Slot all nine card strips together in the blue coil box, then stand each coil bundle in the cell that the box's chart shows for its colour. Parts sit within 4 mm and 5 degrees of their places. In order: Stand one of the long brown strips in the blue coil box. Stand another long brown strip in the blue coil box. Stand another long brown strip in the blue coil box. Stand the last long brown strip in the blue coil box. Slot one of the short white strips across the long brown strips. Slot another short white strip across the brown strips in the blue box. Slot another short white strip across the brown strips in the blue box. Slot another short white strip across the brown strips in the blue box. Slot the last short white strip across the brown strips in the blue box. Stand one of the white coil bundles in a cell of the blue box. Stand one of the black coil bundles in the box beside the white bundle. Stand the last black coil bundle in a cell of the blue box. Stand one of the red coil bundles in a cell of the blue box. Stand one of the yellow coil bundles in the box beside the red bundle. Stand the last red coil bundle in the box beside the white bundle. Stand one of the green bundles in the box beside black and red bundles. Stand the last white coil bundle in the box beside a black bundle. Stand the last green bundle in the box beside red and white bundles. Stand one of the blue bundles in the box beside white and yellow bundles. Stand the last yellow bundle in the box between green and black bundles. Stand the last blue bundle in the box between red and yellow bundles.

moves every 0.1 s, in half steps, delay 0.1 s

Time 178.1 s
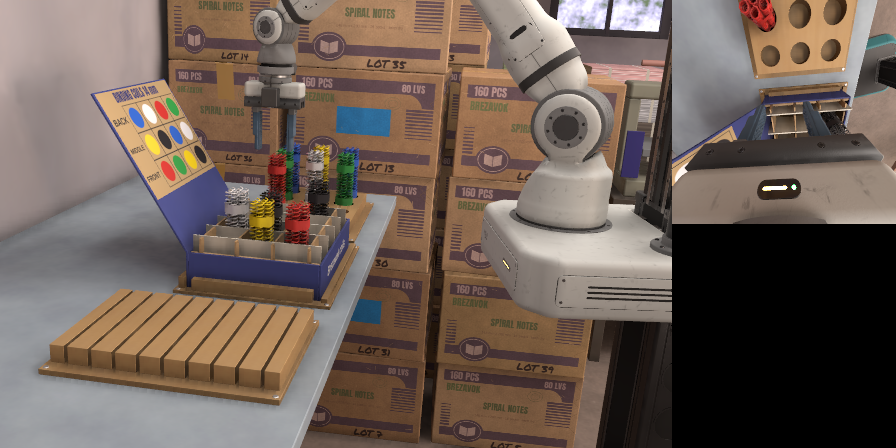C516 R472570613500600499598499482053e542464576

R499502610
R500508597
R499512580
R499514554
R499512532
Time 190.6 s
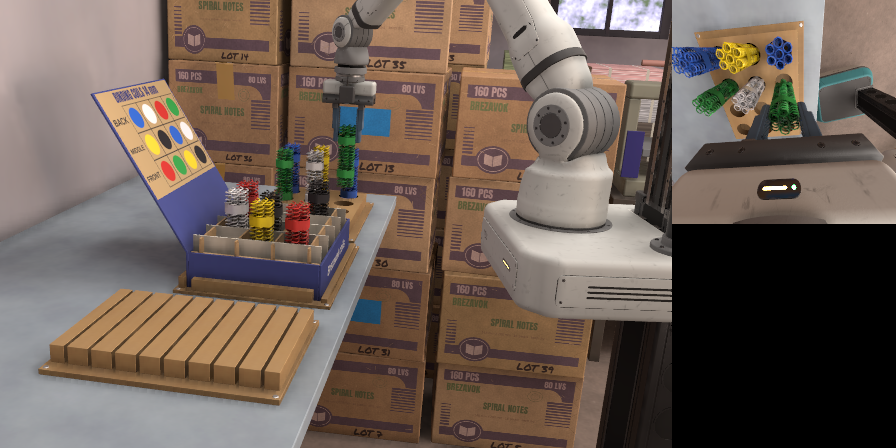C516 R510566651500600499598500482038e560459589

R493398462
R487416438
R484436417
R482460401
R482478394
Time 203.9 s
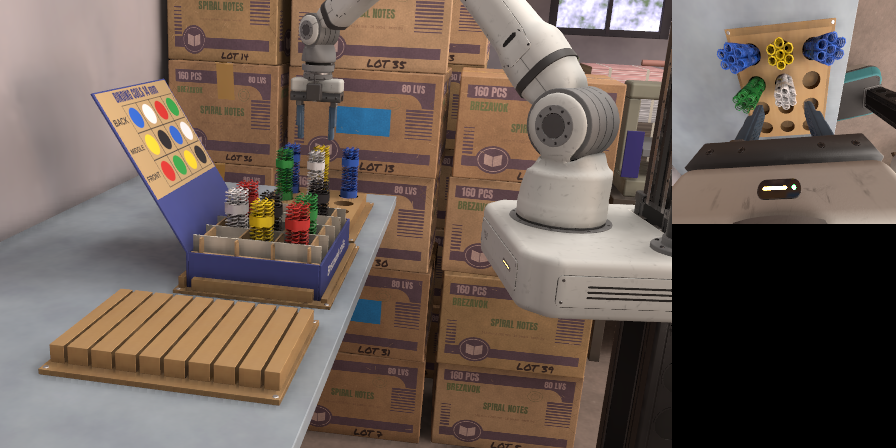C516 R492572655500600499598499482058e549470595

R505554503
R503566502
R502558501
R500542500
R501520498
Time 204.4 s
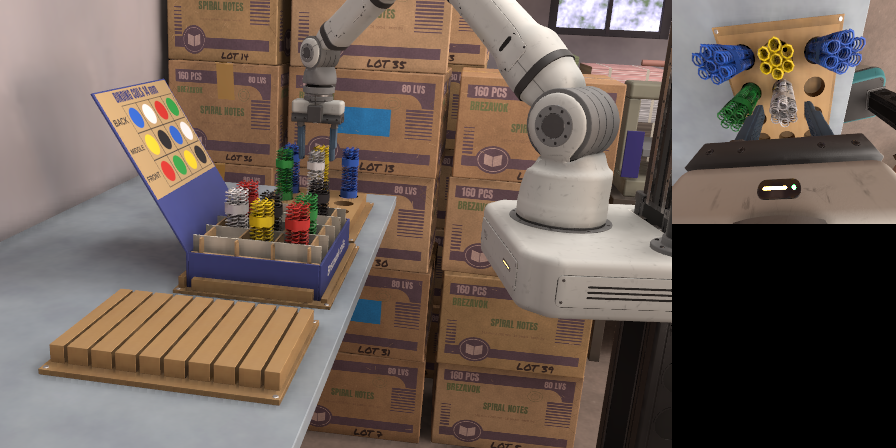C516 R493585655501600499598499482058e546475599

hold
hold
R500498500500500500478
hold
R500500500
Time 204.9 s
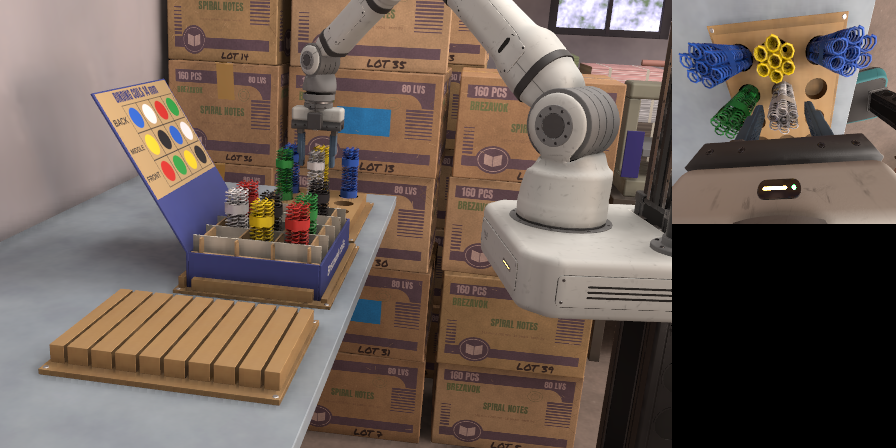C516 R493587655501600499598499482050e546476599

hold
hold
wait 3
R500488500
R500474500
R501448498
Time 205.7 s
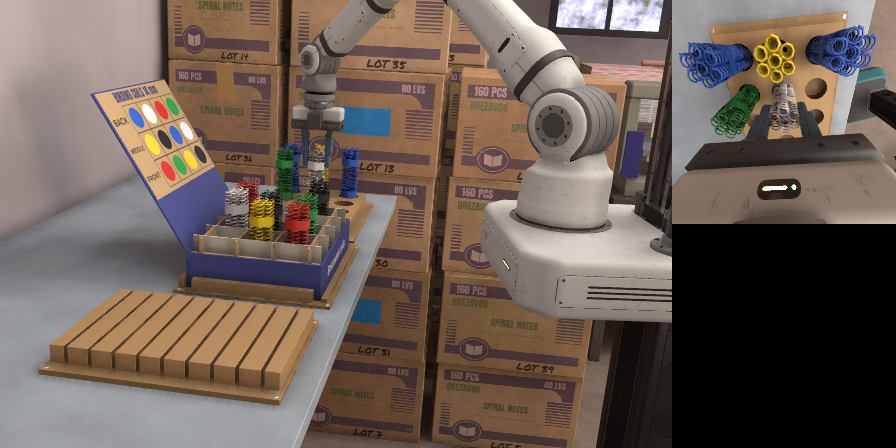C516 R493586655501600499598499482038e546475598

R500426493
R496410481
R495408464
R491422440
R488442417
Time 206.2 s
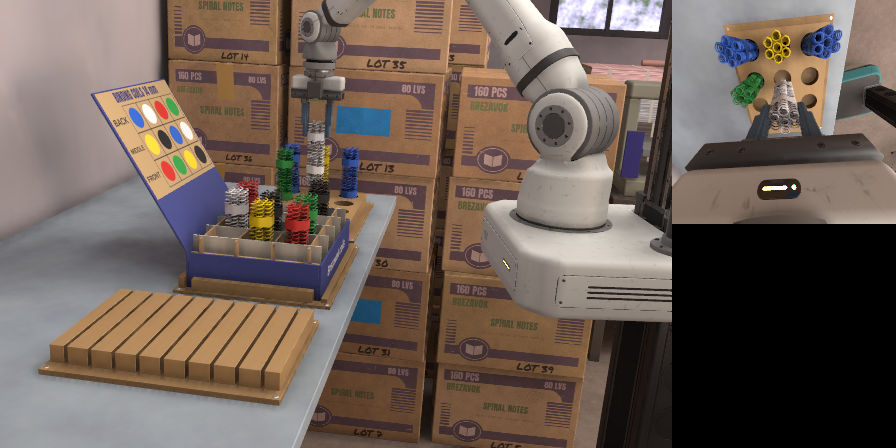C516 R492565649500600499598500482038e551464589

R486464402
R484482393
R482494390
R482500390
R483500388
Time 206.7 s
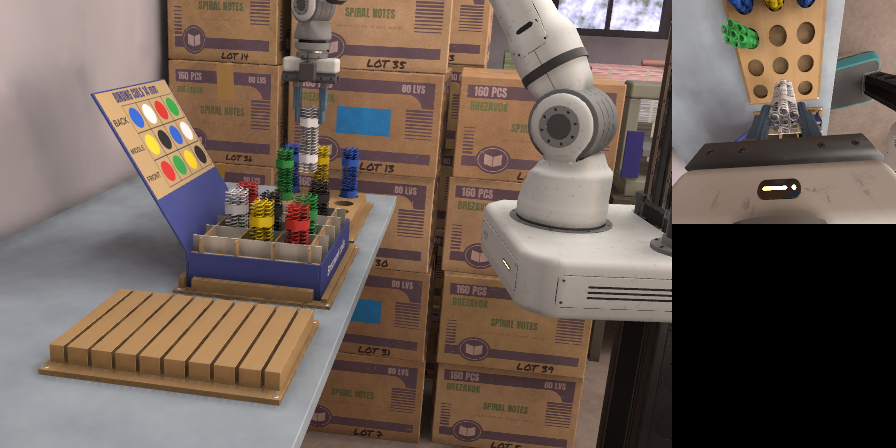C516 R488559622501600500598499482038e554455573

R483500388
R483498388
R484500391
R484500401
R487500416
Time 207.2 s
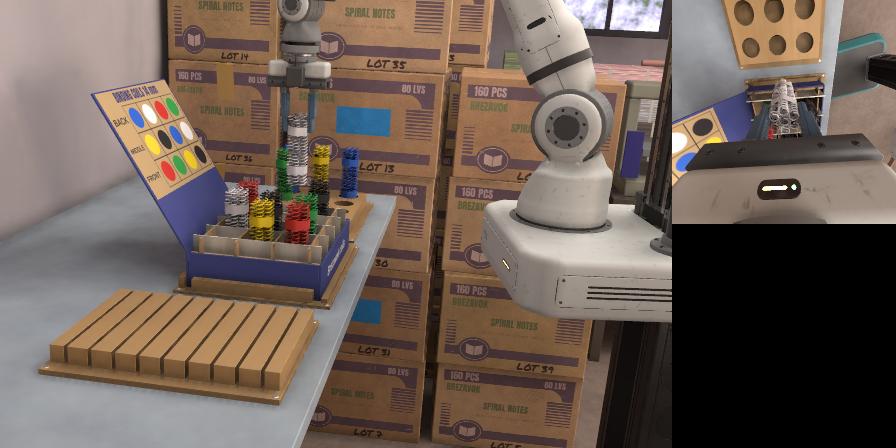C516 R484559593501600500598499482038e556451560

R489498441
R495500464
R498500485
R500502496
hold
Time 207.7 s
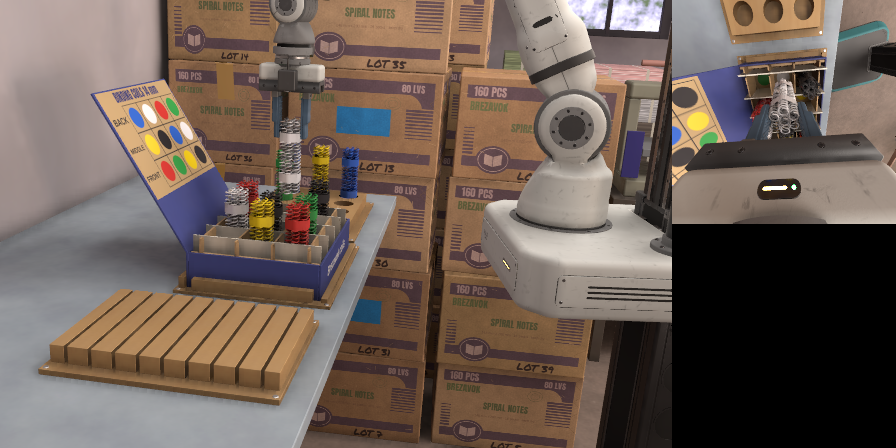C516 R482559582501600500598499482038e556450557

R500502500500502500500
R500500500
hold
hold
R500512500
R498528499
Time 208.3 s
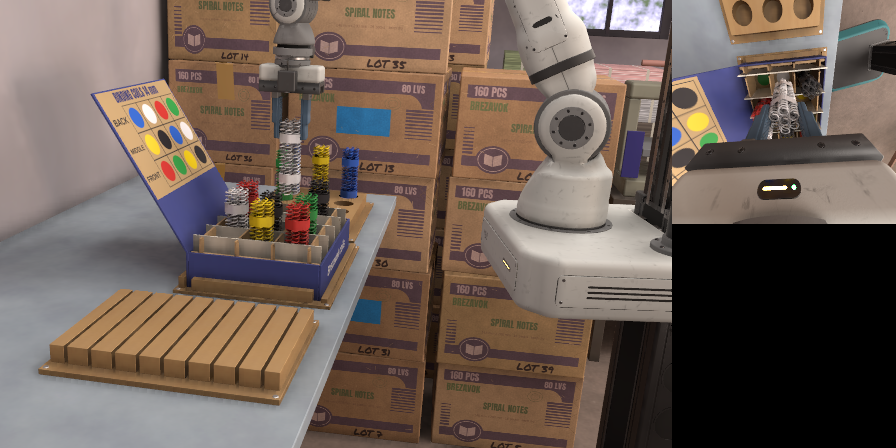C516 R482559582501600500598499481038e556450557

R497552498
R497572498
R497584498
R498584499
R500566500
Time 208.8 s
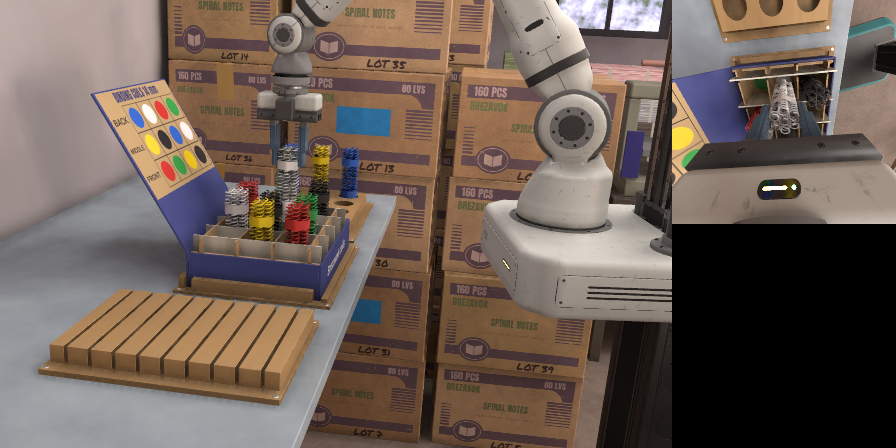C516 R481576581501600499598499481038e546456560

R500544500
R502528501
R502518501500502500507
R500508500
R500502500
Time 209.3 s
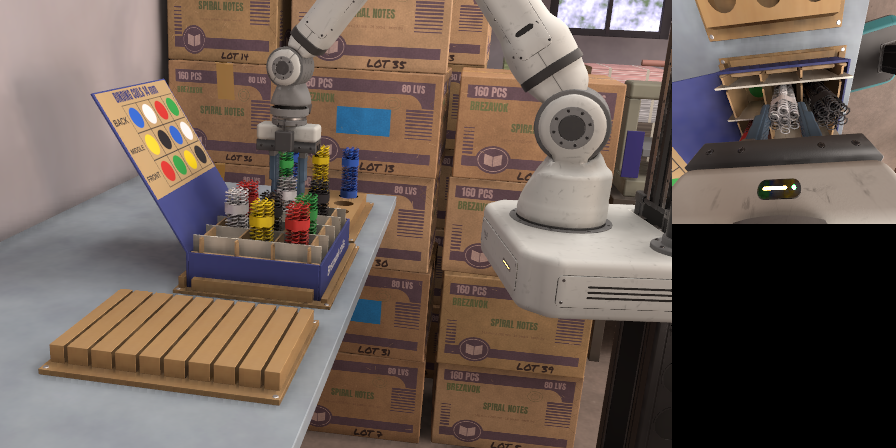C516 R481586581501600499598499480041e542459561

hold
hold
hold
R500488500
R500472500
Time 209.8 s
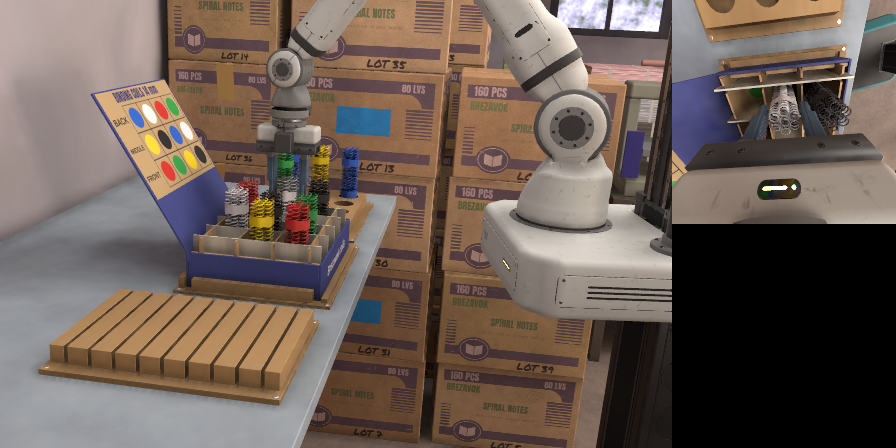C516 R481586581501600499598499480045e542459561

R500448504
R500428512500500500508
R499422532
R497430554
R494452581500498500500
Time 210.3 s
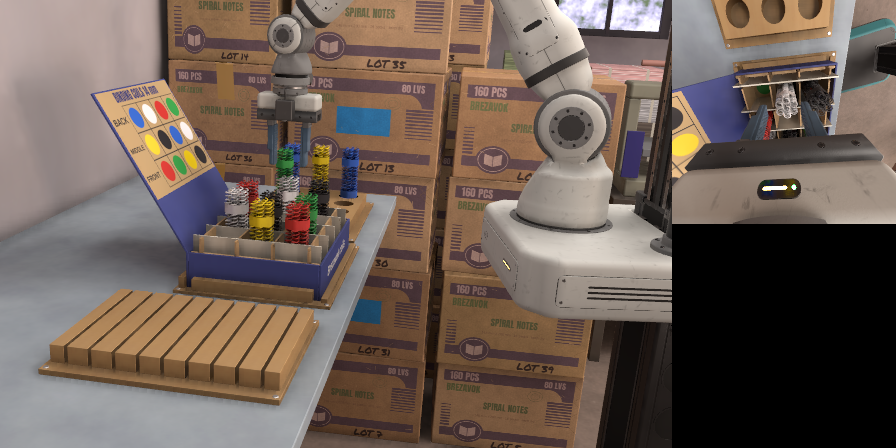C516 R481569588501600499598499480053e550454561

R492474603
R491490612
R490498614
R492500615
R492500615
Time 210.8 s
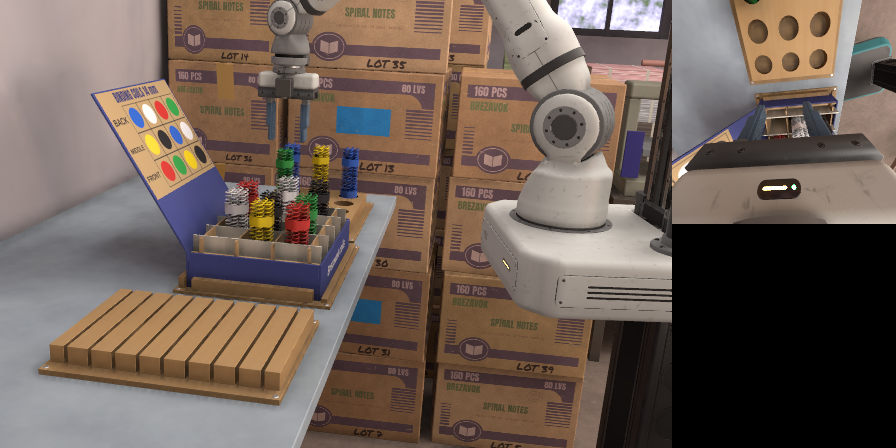C516 R478565616501600499598499481053e547460574

R492500615
R492500615
R493504613500498500500
R490512610
R491522593
